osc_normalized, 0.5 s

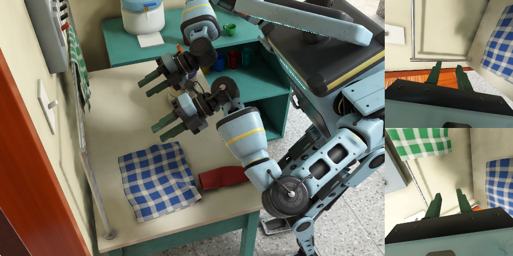R 612 -100 421, 90 -1 -43, -43 0 -90, 36. L 615 107 421, 90 1 -44, -44 -1 -90, 35. Base. Camera 723 850 1145, -19 -70 -69, -96 29 -3

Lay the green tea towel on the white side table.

[0.335, -0.021, 0.296, -0.004, -0.234, -0.004, 0.34, 0.332, -0.019, 0.293, -0.001, -0.237, 0.002, 0.35, 0.000, 0.000, 0.000]
